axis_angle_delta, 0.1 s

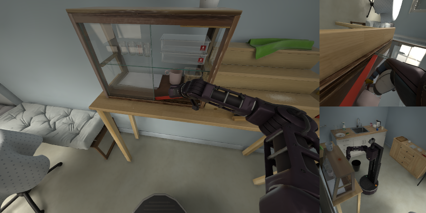R 603 -97 1083, 79 -27 -55, 15 96 -25, 3, tips 13 27 105, 13 49 106, 5 37 56, -8 35 50, -18 34 45. Base. Head 0 45. Camera 133 -2 1450, 71 0 -71, 0 -100 0

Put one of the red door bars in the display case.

position: 0.0 0.0 -0.4; rotation: 0.94 -0.12 -0.31 1.6; gripper: 0.0; thumb: -0.1 0.8 -0.3; index: 0.1 -0.8 -0.2; middle: 0.0 0.0 0.0; ring: 0.0 0.0 0.0; little: 0.0 0.0 0.0
base: 0.0 0.0 0.0
